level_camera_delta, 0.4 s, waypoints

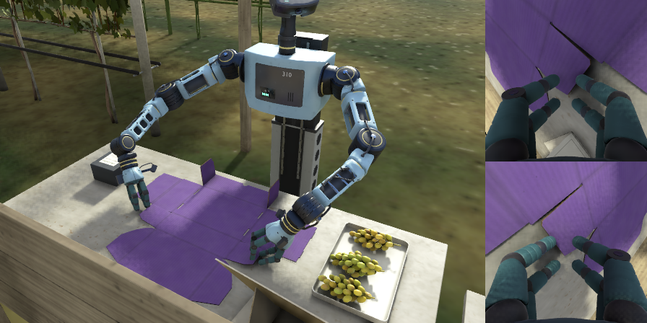R -363 822 1026, 30 79 -53, 39 -61 -69, 20, tips 18 -20 132, 19 16 131, -19 16 131, -19 -16 131. L 34 823 790, -61 79 1, 79 61 -1, 20, tips 18 20 132, 19 -16 131, -19 -16 131, -19 16 131. Base. Camera 856, -1 53 85, 100 1 0

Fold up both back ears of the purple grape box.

R517461490499501499484t501509498i500501501m500501501r500500500 L483461510500500501493t501492498i500500500m500500499r500500500 B500500500
